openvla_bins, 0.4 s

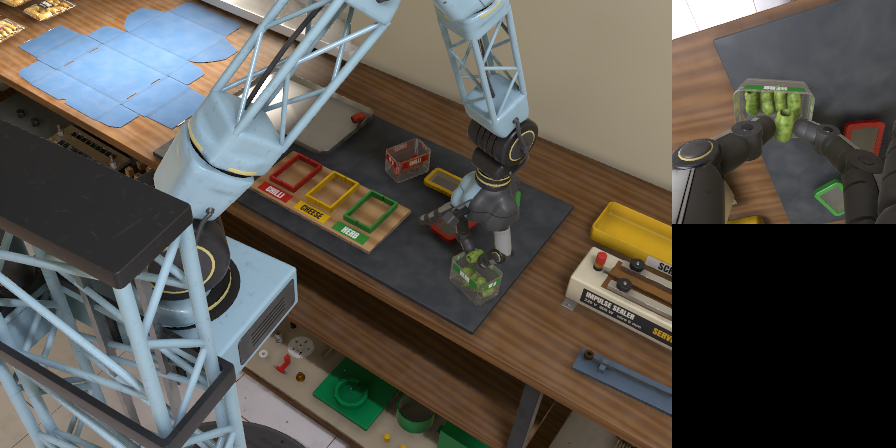R 258 50 1402, -1 70 72, -56 -60 57, 16, tips 0 -20 175, 30 115 165, 0 19 178, -30 115 165. Base. Camera 1119, 0 -71 -70

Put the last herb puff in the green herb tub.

128 128 128 128 129 129 23 128 127 128 128 125 131 128 128 128 128 125 132 128 128 128
